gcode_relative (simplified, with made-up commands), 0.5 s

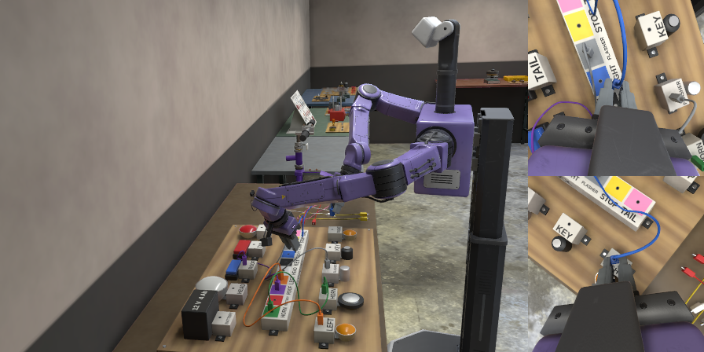R 390 172 122, 30 44 -85, 82 -57 0, 12. L 464 428 92, -18 -50 -85, -94 34 0, 14. Base. Camera 30 1781 749, 34 -89 -29, -94 -35 -4

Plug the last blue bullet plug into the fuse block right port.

T1 G91 G1 X0.6 Y-0.7 Z-35.5 A0.0 B0.0 C0.0 S0.0
T2 G91 G1 X25.2 Y-8.9 Z-5.7 A-0.1 B0.2 C0.0 S0.0
